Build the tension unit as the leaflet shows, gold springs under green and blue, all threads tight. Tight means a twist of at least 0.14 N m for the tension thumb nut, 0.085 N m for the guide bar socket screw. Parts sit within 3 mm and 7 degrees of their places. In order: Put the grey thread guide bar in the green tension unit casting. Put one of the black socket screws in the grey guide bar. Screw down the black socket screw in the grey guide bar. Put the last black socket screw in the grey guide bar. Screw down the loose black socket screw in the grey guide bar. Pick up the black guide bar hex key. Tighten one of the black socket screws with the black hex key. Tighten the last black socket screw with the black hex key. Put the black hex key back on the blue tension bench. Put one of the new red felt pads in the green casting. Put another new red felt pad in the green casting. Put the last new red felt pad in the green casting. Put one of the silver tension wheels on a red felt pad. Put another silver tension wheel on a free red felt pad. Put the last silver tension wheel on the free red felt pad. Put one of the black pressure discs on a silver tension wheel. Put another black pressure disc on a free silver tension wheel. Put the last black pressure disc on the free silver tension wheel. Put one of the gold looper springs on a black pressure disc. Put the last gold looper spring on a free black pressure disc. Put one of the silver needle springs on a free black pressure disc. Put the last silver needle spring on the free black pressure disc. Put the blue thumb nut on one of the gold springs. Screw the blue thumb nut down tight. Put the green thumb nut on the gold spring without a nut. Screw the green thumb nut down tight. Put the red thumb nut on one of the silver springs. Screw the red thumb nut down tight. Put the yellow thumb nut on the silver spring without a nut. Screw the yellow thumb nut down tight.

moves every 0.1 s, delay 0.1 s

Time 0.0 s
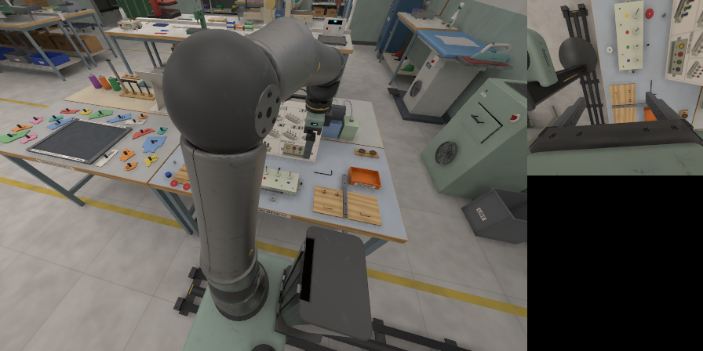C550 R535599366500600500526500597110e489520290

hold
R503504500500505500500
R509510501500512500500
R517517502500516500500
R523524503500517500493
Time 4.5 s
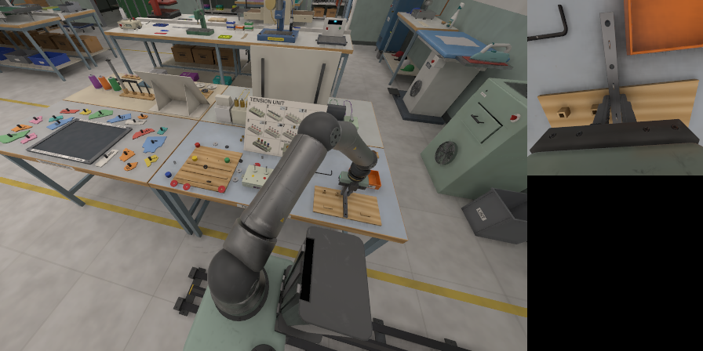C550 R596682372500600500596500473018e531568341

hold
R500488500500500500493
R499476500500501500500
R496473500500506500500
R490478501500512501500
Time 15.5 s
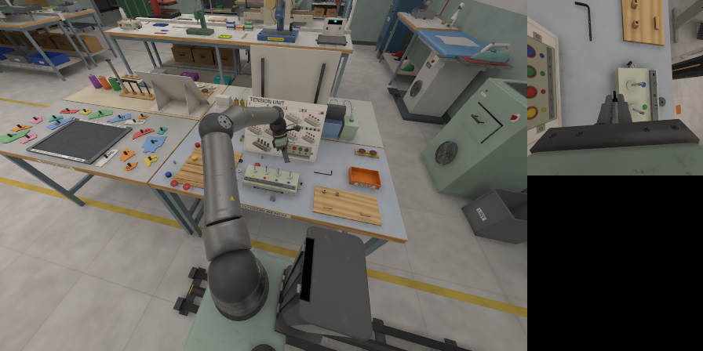C550 R527663410528588462483466408009e463581362

R484495494491485504500
R485495494491485504500
R484495494491485504500
R484495494490486505500
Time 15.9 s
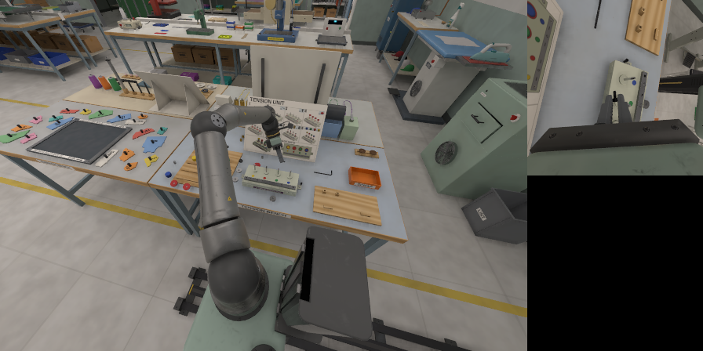C550 R521661407533584457507453412009e459578360

R484496494490486505500
R485497494490486505500
R484496494490486505500
R484496495490486505500
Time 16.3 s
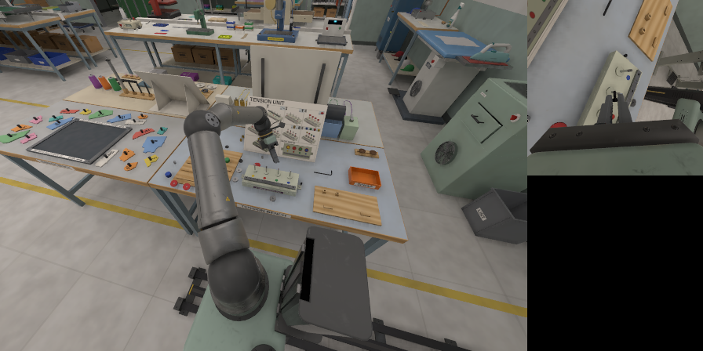C550 R514659404536580452529442424009e455577358

R484496494489487506500
R484497494489487506500
R484497494489487506500
R483497494489487506500
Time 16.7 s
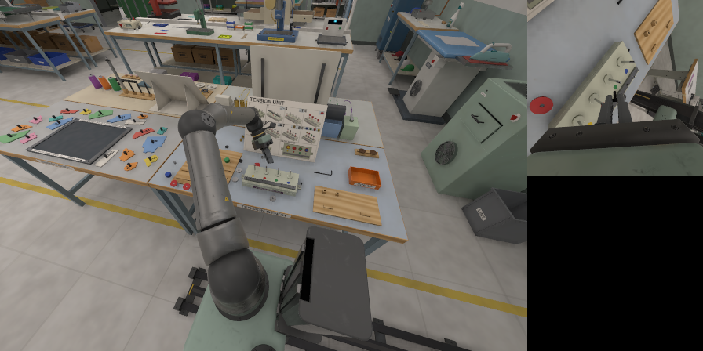C550 R507657402539576448546435440009e452575356

R484497494489487506500
R484497494489487506500
R483498494489488507500
R484498495489488507500
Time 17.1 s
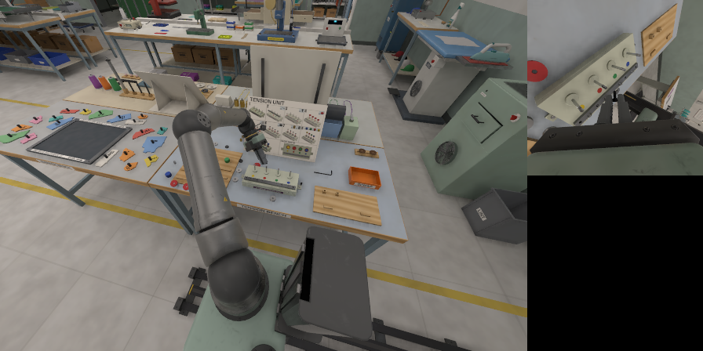C550 R499656399543570444564432465009e449574355

R484499495488488507500
R483499494488489507500
R483500494488489507500
R484501494488489507500
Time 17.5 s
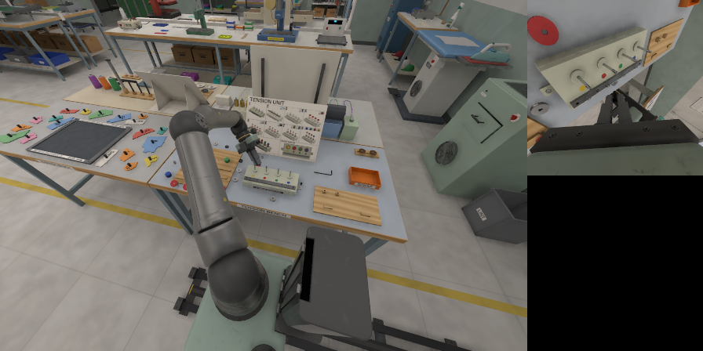C550 R492655397546565440576436489009e447575354

R484503494488489508500
R485503494488489508500
R485504494488490508500
R486506495488490508500
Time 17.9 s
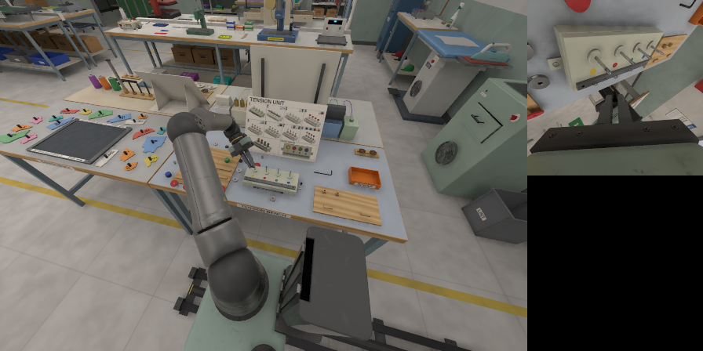C550 R485657394549559437583446514009e446576354

R488508496487490508500
R489509496487490508500
R491511497487491509500
R493511497487491509500
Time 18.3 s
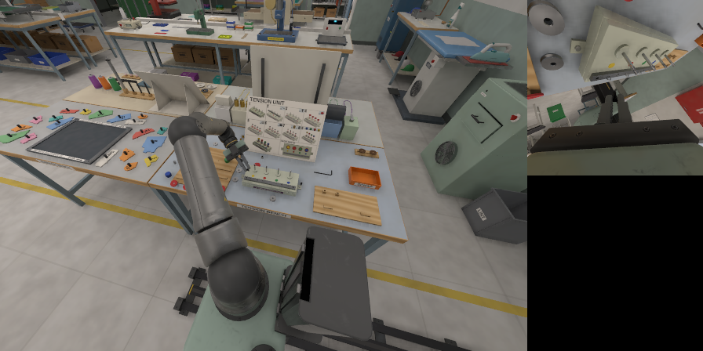C550 R480660393552554434585459533009e445579355

R495511498487491509500
R496510498487491509500
R498510499487492509500
R500509499487493508500
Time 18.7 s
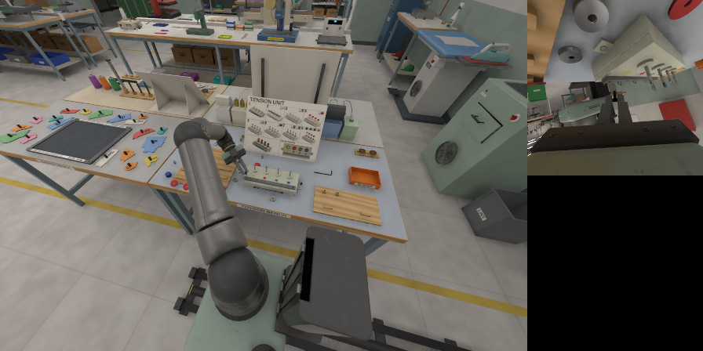C550 R477665392554547431583483553009e445585358

R500508499489494507500
R500507500492495506500
R500504500496497504500
hold
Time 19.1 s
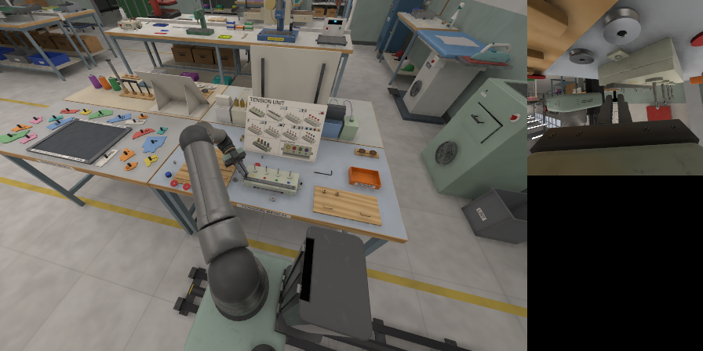C550 R477668391556542429579499561009e447590360

R500500500500500500500
R500500500
hold
hold
R500501500
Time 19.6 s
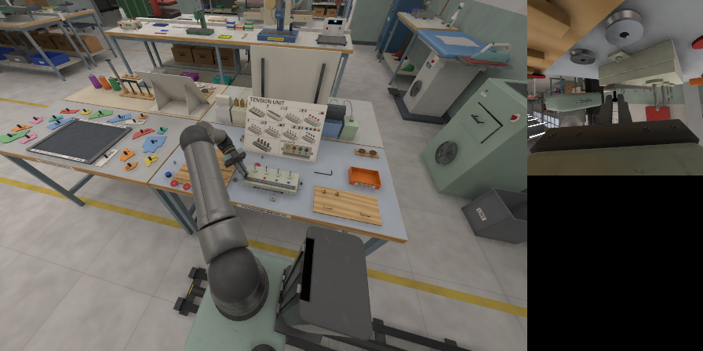C550 R477668391556542429579500562009e447590360

R500503500
R500505500
R500506500
hold
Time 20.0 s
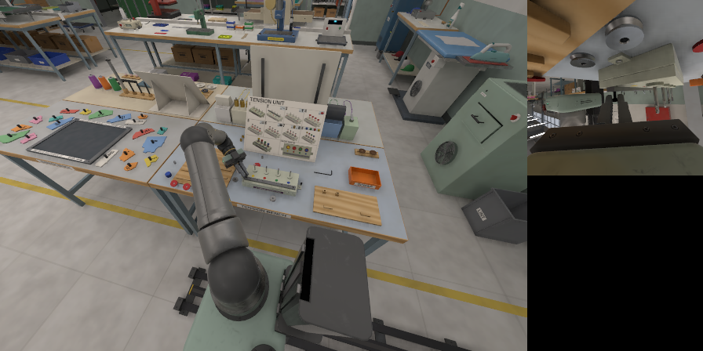C550 R477669391556542429579500562009e447591360

R500502500
hold
hold
R500500500500500500506
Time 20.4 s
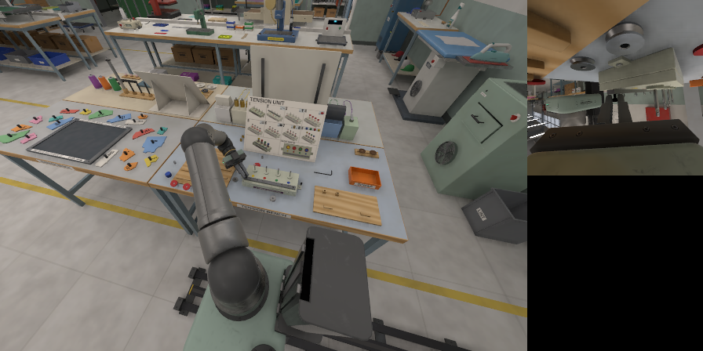C550 R477671391556542429579500562009e447592361

hold
hold
R500500500504500503500
R500500500510500508500
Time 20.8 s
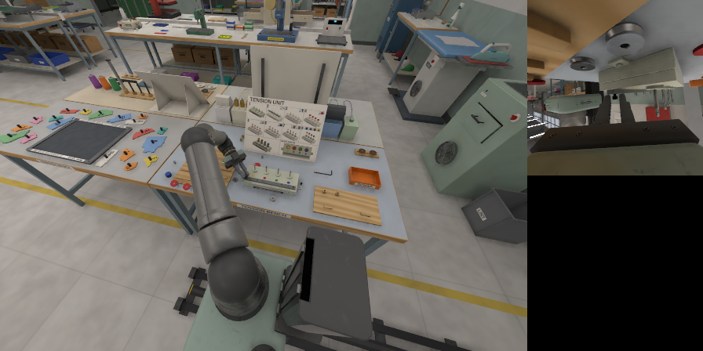C550 R477671391556542429579500562015e447592361

R500499500514500511500
R500500500515500512500
R500501500515500512500
R500501500515500512500e506465485
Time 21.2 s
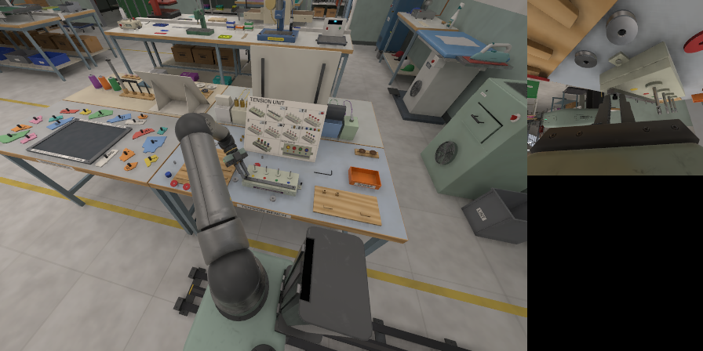C550 R477671391547565440579500562015e449578357

R500501500514500512500
R499500500514500511500
R500501501515500511500
R500501501515500512500
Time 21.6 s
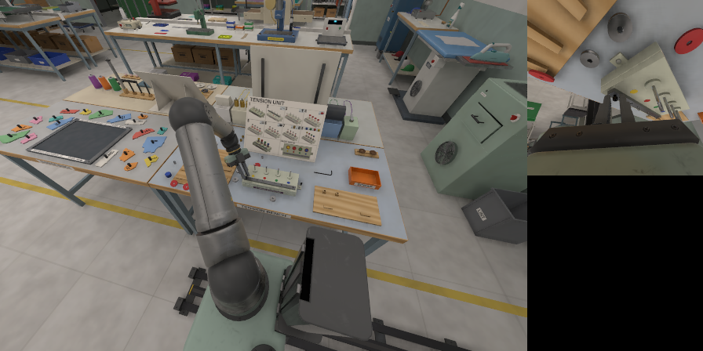C550 R477671391534584457579500562015e453564350

R501501500514500512500
R500501500514500512500
R499501500515500512500
R500501500515500511500
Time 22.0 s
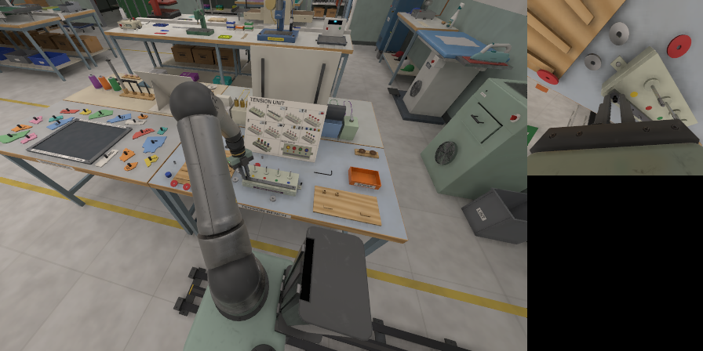C550 R477672391518596477579500562015e460552344

R500501500515500511500
R500501500514499512500
R501500500509485509500
R500500500503466504500
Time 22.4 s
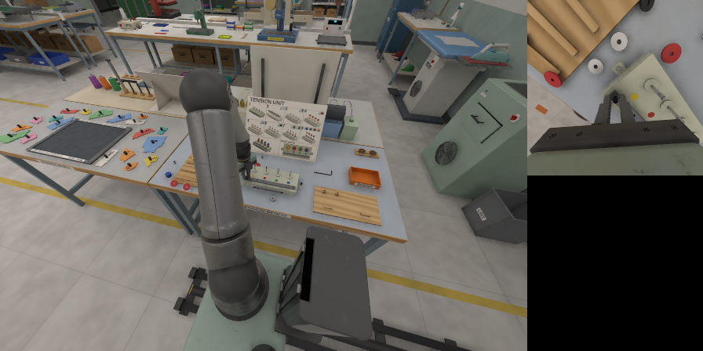C550 R477673391502600498576500564015e470543337

R499500501501455501500
R500500500500452500500
R501500500500452500500
R500500500500452500500
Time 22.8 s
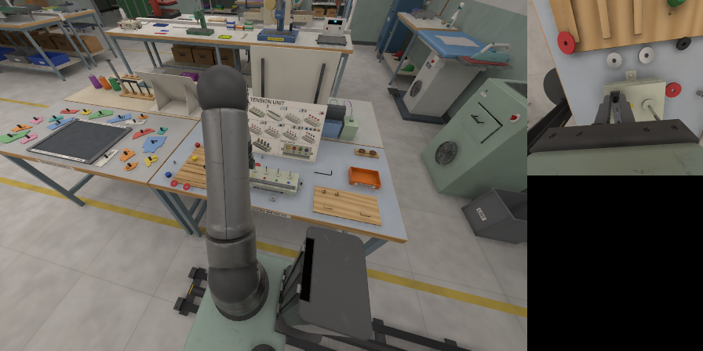C550 R477673391500600500519500598015e479542336

R500500500500452500500
R500500500500452500500
R500500500500452500500
R500500500500453500500
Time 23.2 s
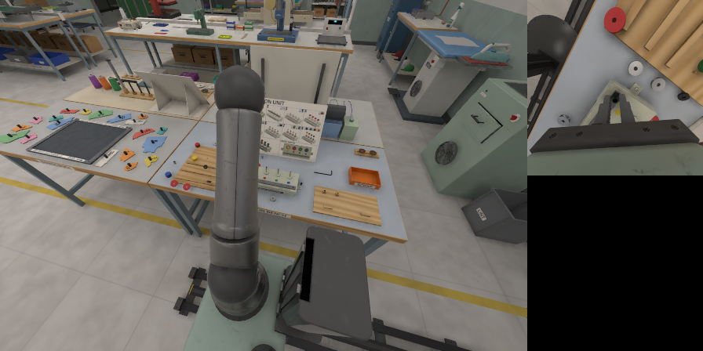C550 R477673392500600500448500586015e487542337

R500500500500467500500
R500500500500486500500
hold
R500500500500500500494
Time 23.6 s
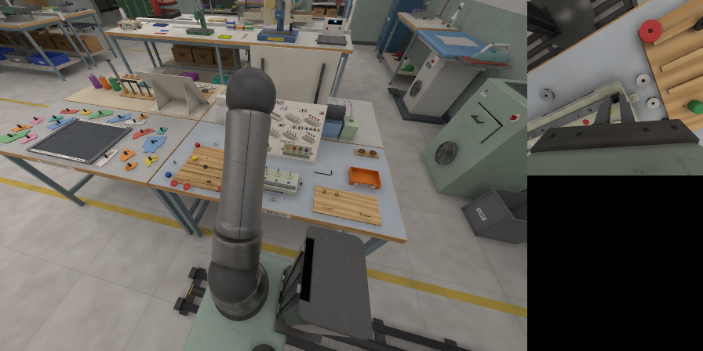C550 R477673391500600500419500559015e492543337

hold
hold
R500500500500501500497
hold
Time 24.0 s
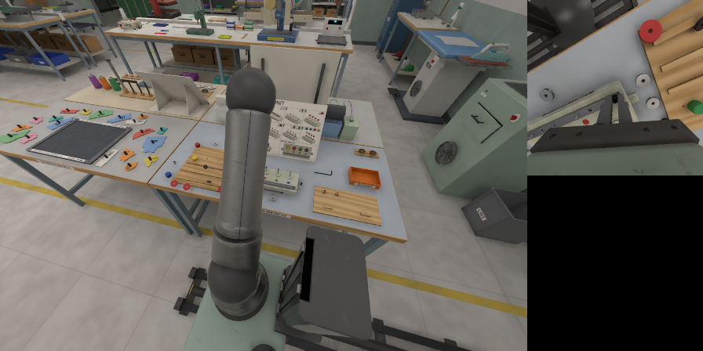C550 R477673391500600500419500559009e492543337

R500500500500500500497
R500500500500501500497
R500500500500517500497
R500500500500539500497
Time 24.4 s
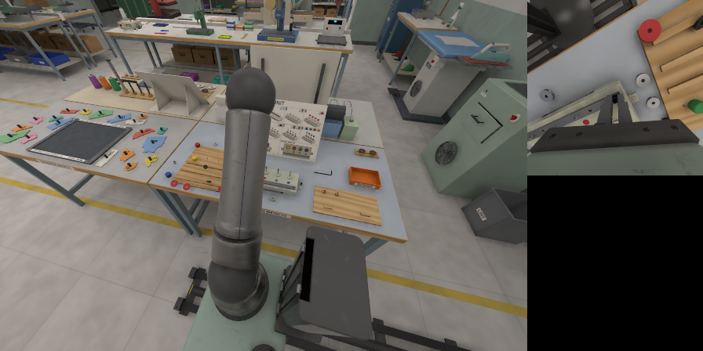C550 R477673391500600500422500562009e492543337

R500500500500551500497
R500500500500554500497
R500500500500554500497
R500500500500554500497
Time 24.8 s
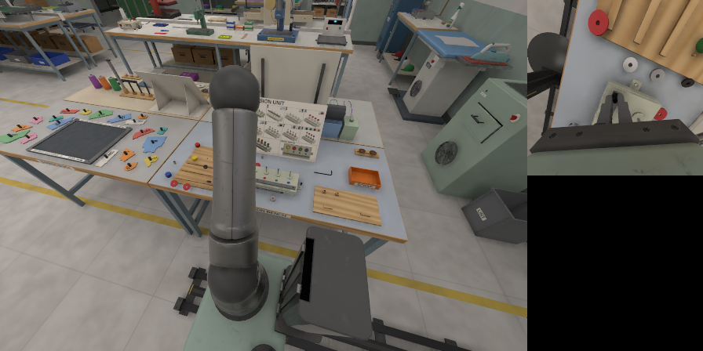C550 R477673391500600500487500599009e484542337

R500500500500555500497
R500500500500555500497
R500500500500554500497
R500500500500554500497
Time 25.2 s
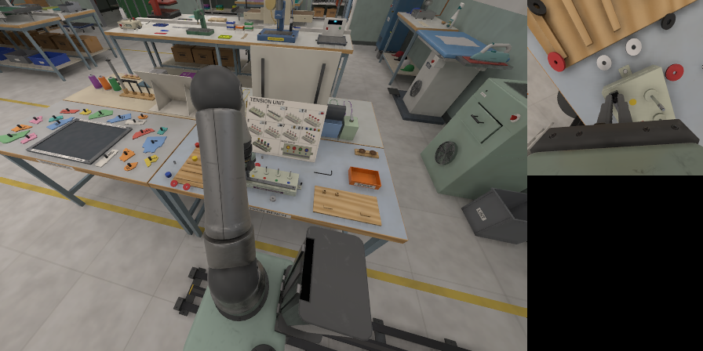C550 R477673391500600500565500576009e476542336

R500500500500554500497
R500500500500554500497
R500501500500554500497
R500501500500555500497
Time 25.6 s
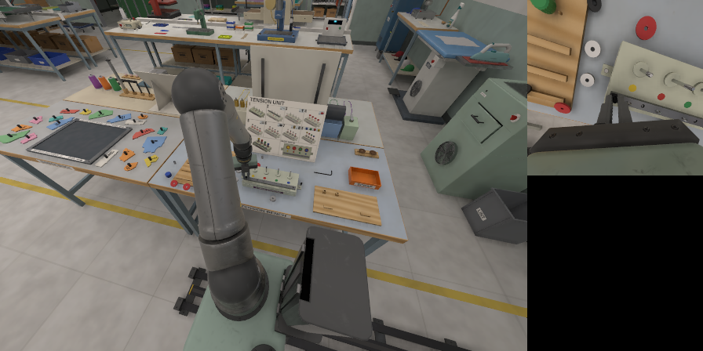C550 R477673391500600500600500504009e467543336

R500501500500555500497
R500501500500554500497
R500501500500554500497
R500501500500555500497
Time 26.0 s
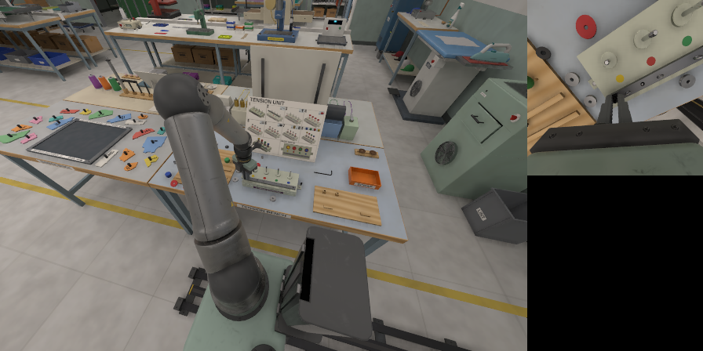C550 R477673392500600500570500428009e458545336

R500501500500555500497
R500501500500554500500
R500501500500554500497
R500501500500554500497
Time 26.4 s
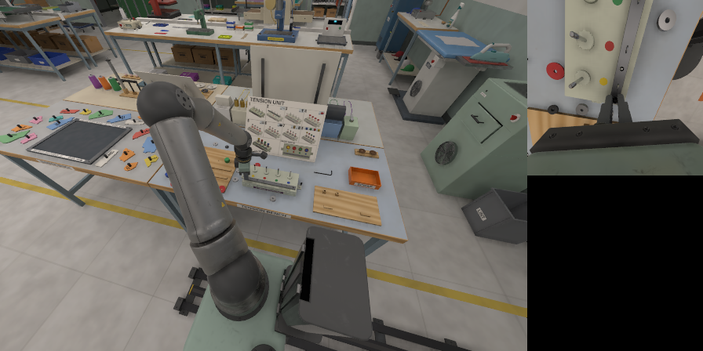C550 R477673392500600500494500400009e449549336

R500501500500554500497
R500501500500555500497
R500501500500555499497
R500501500500554499500
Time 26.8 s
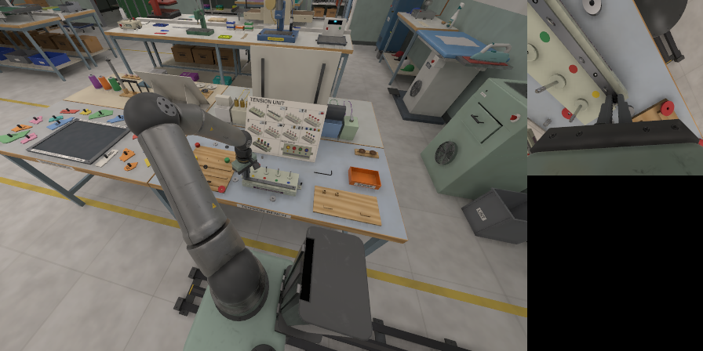C550 R477673392500600500422500438009e440554336

R500501500500538500500
R500501500500515500500
R500501500500503500497
R500501500500500500497
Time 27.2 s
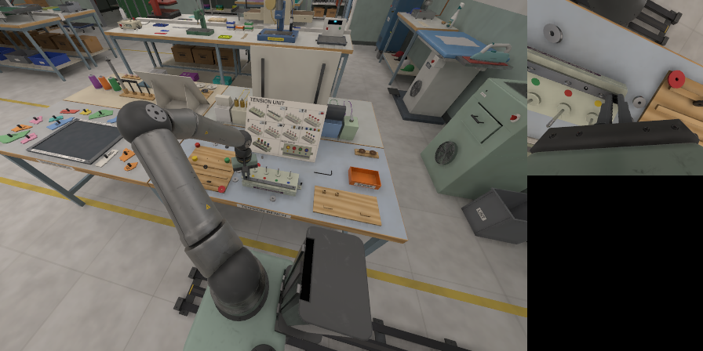C550 R477673392500600500402500478009e434558335

R500501500500499500505
hold
R500501500500499500500
R501500499500483500500
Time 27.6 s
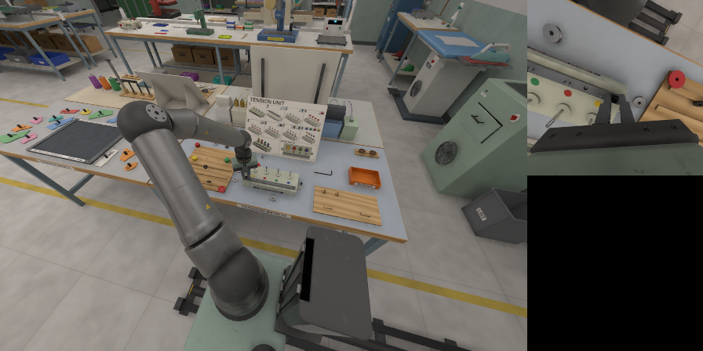C550 R477673392500600500403500478014e434558335

R501500499500461500500
R500499500500449500500
R500499500500446500500
R500500500500445500500
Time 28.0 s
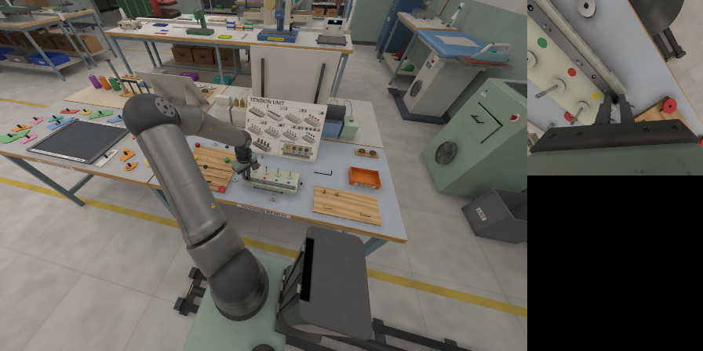C550 R477673391500600500424500435014e439554335

R500500500500445500500
R500500500500445500500
R500500500500445500500
R500499500499446500500
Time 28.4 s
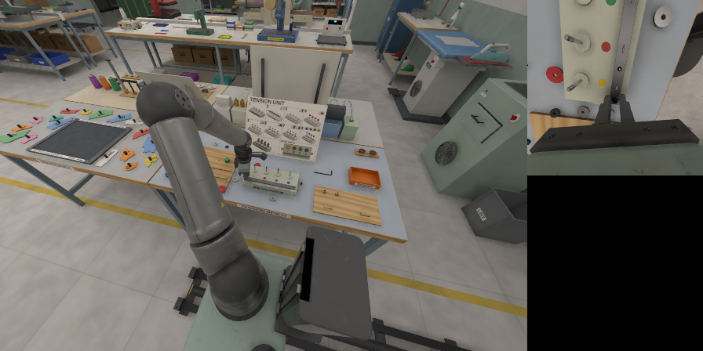C550 R477673391500600500509500400014e448549336

R500499500499446500500
R500500500500445500500
R500500500500445500500
R500500500500446500500
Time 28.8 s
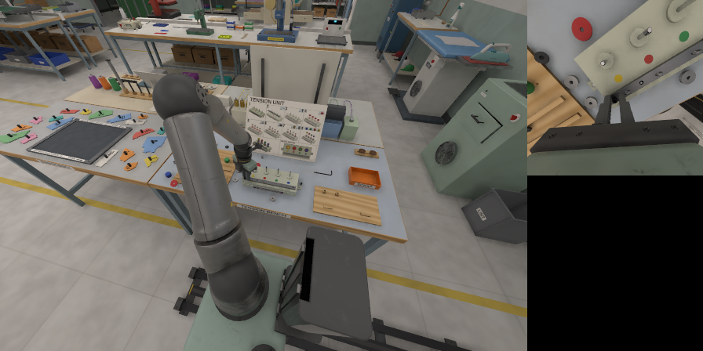C550 R477673391500600500580500440014e458545336

R500500501500446500500
R500500500500446500500
R500500500500446500500
R500500500499446500500
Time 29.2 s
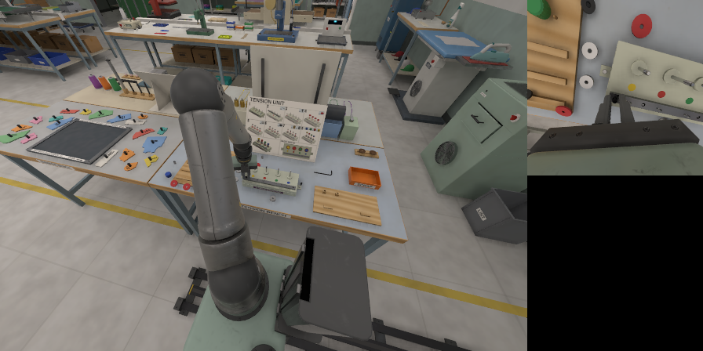C550 R477673391500600500598500518014e467543336

R500499500499445500500
R500499500500445500500
R500500500500446500500
R500501500500446500500
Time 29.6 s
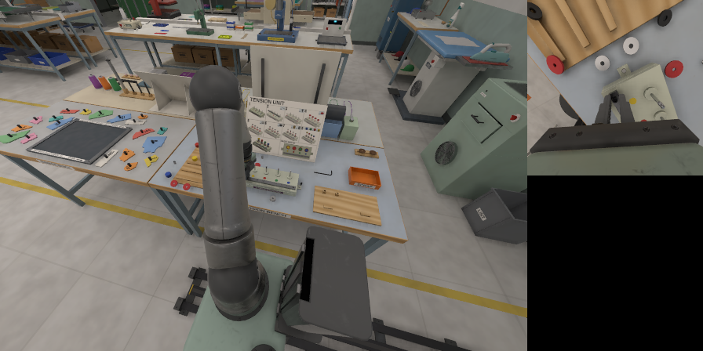C550 R477672392500600500552500585014e475542336

R500500500500446500500
R500500499500446500500
R500500500500446500500
R500500500500446500500
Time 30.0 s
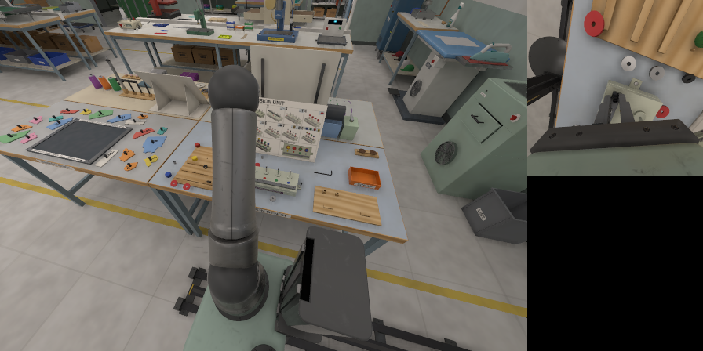C550 R477673391501600500472500596014e484542337

R500500500500446500500
R500500500499462500500
R500500500500485500500
R500500500500497500500
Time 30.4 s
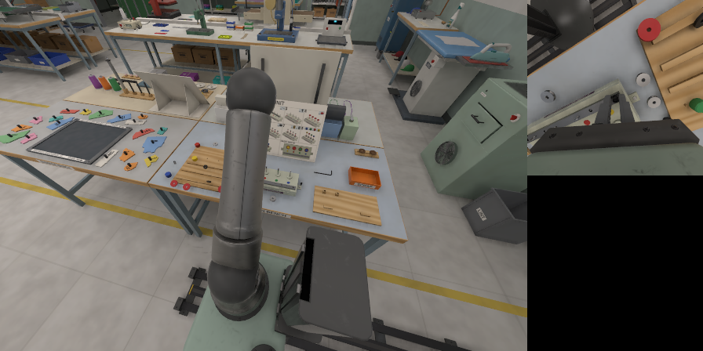C550 R477673392501600500420501560014e492543337

R500500500500500500494
hold
R500500500500501500497
hold
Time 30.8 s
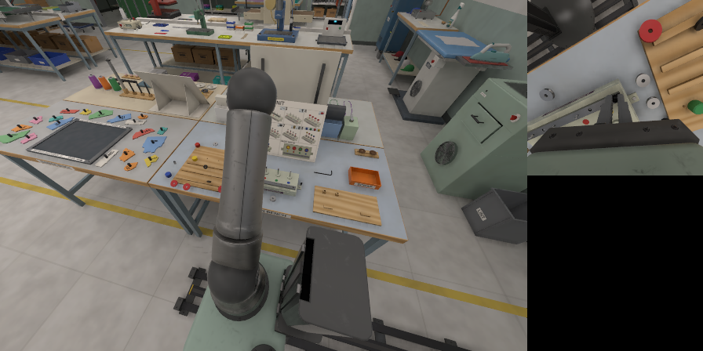C550 R477673392500600500419500559009e492543337

hold
R500500500500516500497
R500500500500539500500
R500500500500552500500
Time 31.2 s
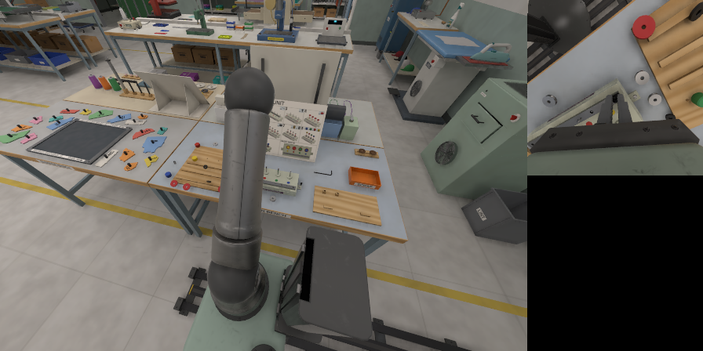C550 R477673392500600500431500573009e491543337

R500500500500555500500
R500500500500554500500
R500500500500554500500
R500500500500555500500
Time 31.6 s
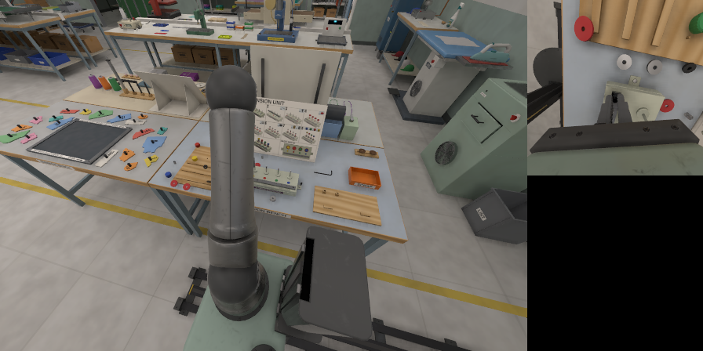C550 R477673391500600500507500600009e483542337

R500500500500555500500
R500500500500554500500
R500500500500554500500
R500500500500554499500
